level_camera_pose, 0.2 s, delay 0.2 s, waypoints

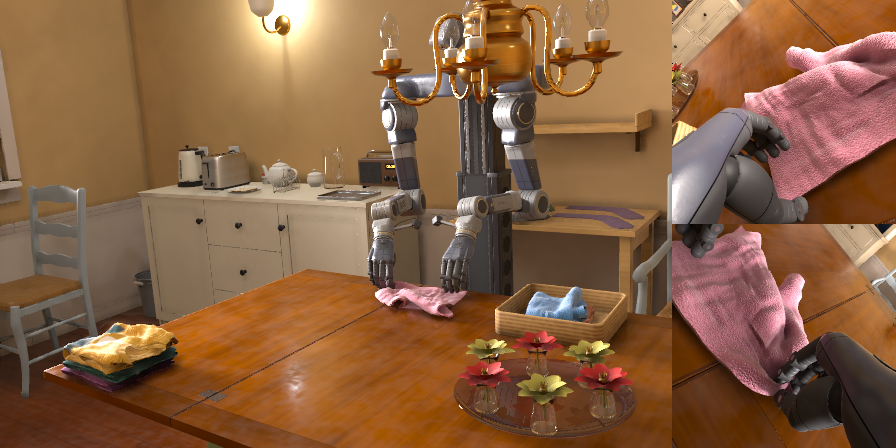R 116 586 1957, -1 100 -6, -17 -6 -98, 0, tips 14 47 121, 22 59 126, 2 57 124, -13 52 122, -28 54 110. L 292 570 1859, -3 100 -4, 55 5 84, 53, tips 15 -13 124, 21 -81 125, 4 -81 125, -12 -81 122, -27 -83 110. Base. Camera 1362, -1 19 98, 100 7 0
R529646739499600494483494402000t500500500i500500500m500500500r500500500l500500500 L573643715497600496555505584053t500500500i500500500m500500500r500500500l500500500 B500500500

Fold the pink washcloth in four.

R529647740499600494482494402000t507532479i497474488m502489495l500501500 L573646715497600495556506582054m500499500l500501500 B500499500
